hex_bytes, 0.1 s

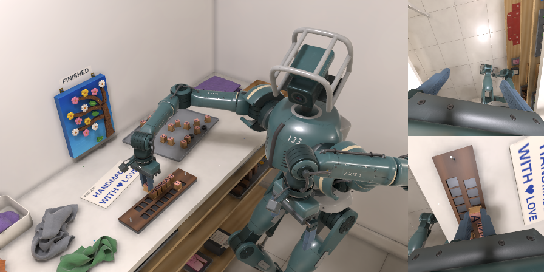R -228 1032 1111, 0 100 1, -80 0 60, 21. L 202 763 664, 0 100 0, -48 0 88, 110. Base. Camera 1927, -1 59 81, 100 1 0

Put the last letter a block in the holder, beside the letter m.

8137F8837800800800E1E800800800800800800000800800800
